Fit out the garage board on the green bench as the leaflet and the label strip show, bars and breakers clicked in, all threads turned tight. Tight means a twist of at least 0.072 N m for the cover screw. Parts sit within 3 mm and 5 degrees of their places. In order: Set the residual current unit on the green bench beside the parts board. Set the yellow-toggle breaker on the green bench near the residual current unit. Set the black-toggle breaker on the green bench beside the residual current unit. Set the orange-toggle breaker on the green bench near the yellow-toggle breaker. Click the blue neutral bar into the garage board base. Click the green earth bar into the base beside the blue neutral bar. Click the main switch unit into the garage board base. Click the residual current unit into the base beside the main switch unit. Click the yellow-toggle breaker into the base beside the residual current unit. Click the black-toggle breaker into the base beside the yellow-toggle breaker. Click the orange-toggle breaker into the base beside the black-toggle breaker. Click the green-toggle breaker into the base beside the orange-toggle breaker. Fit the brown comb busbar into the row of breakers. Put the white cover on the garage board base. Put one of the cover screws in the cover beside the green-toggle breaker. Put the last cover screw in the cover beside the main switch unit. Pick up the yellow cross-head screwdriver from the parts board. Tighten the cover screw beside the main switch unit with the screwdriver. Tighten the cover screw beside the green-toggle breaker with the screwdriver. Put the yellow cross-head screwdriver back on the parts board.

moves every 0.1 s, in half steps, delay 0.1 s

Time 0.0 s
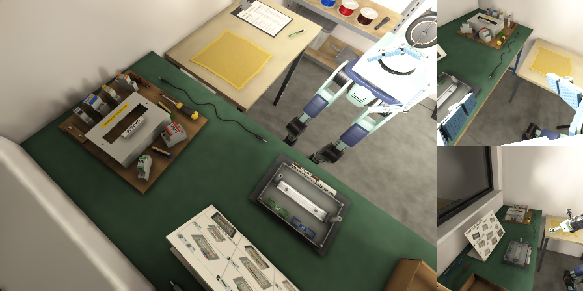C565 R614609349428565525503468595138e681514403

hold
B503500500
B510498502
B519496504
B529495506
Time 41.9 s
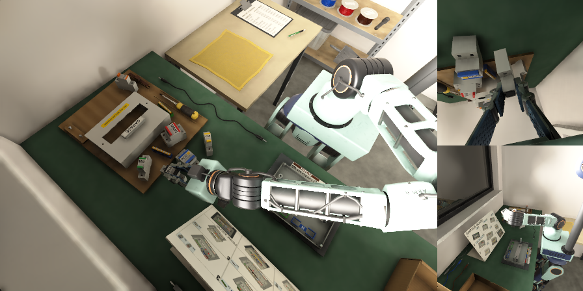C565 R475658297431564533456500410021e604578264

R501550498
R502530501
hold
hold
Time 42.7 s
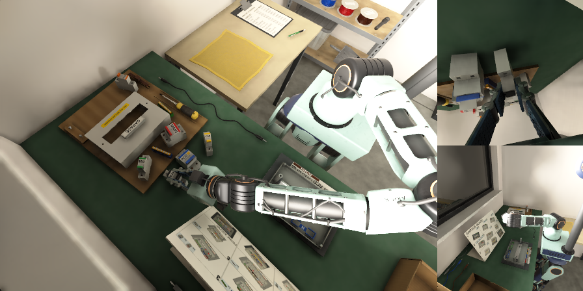C565 R475669297431564533456500410021e601583262

R499516497
R502508501
hold
hold
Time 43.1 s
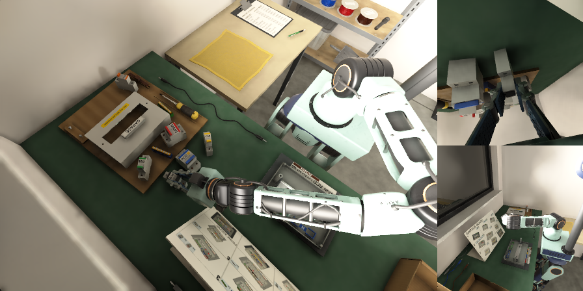C565 R475671297431564534456500410021e601587261

R500504500501500498515
R500500500
hold
hold
hold
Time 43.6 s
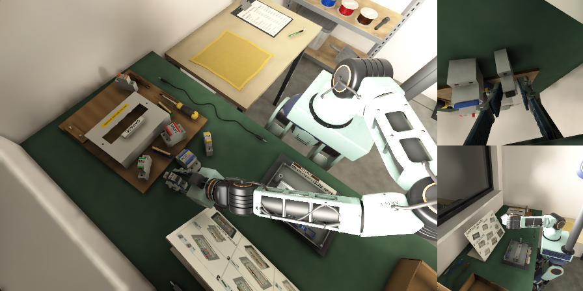C565 R475671297431564534456500410037e601587261

R500476500
R500448500
R500426500
R498414503498500499500
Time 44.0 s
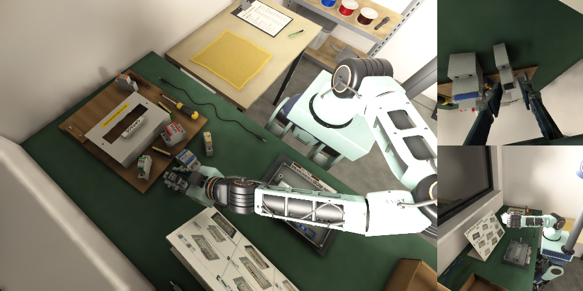C565 R475665297431564534456500410037e602583262

R490412515493496493500
R483420534485492486500e455366559
R474438552478490482500
R471456557473488478500
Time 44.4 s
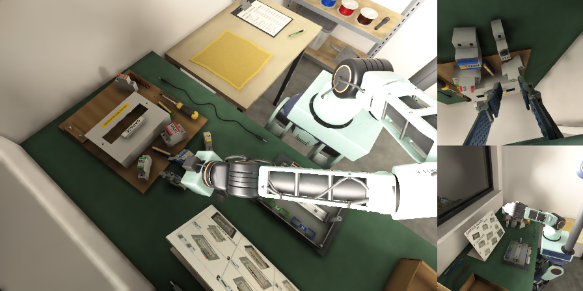C565 R472646302435571526460496409037e594554275

R467462564472486477500
R459456576472484477500
R454452584472482480500e417428646
R453456586482486487500e436464606
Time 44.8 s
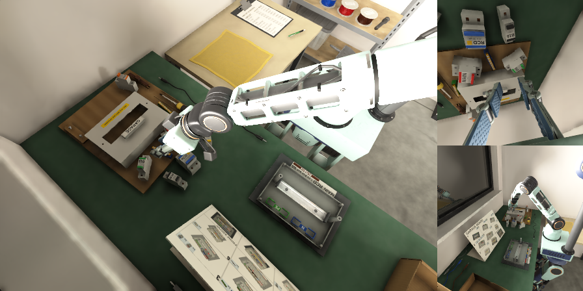C565 R464637317446584504468484407037e574531307

R459468580493492493500e451488563
R470482559499496497500
R480490539
R485494528502500501500
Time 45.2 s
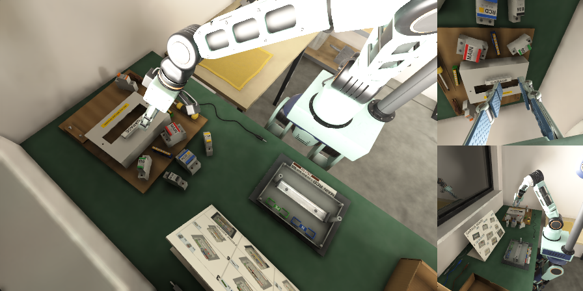C565 R457631331451587496472480406037e567529316

R486496529502500501500
R476494546504500500500
R463492569508500503500
R454498592510498504500
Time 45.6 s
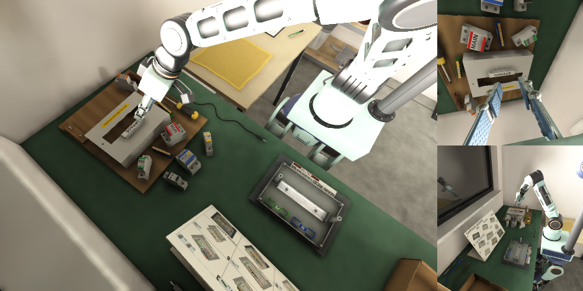C565 R452629341450587498473482405037e561531320

R448504604511498502500
R443512613511500502500e434536529
R442522610512500503500
R443532609512500503500
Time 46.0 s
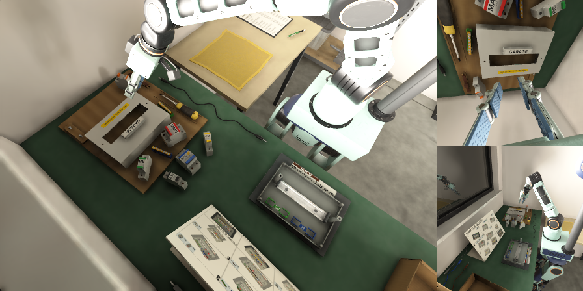C565 R440631364449586504474489404037e547538327

R444538607511500502500
R447546603510500499500
R450554598508500498500
R454558587506500499500
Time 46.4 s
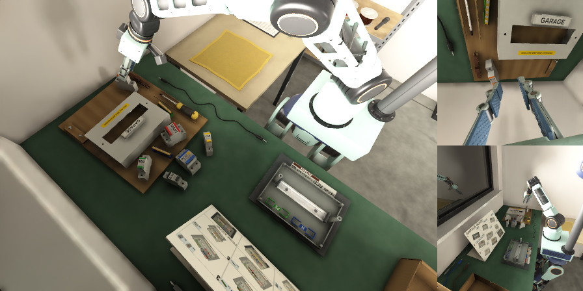C565 R428640386450586511474497403037e532551338

R464558572504500498500e452566546
R478552543e469552527
R489544517
R496524502
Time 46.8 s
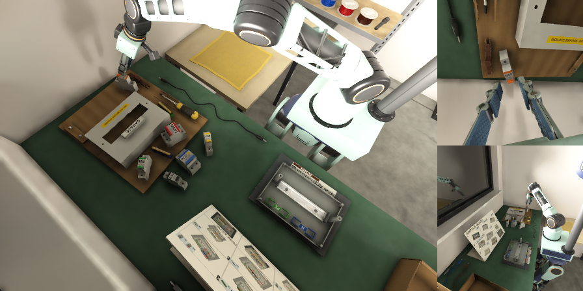C565 R422652399452587512474499403037e525562346

R500506500502500501500
hold
hold
R489520502
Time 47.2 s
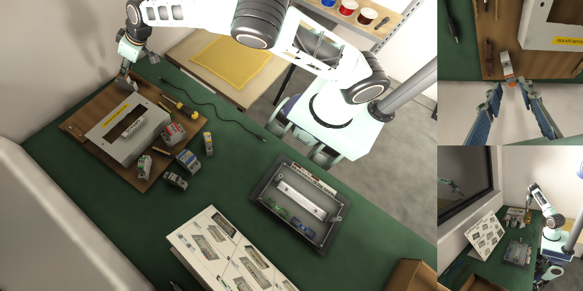C565 R422654400452587513474500403037e525563346

R475540506
R470552507
R471548508
R477540507
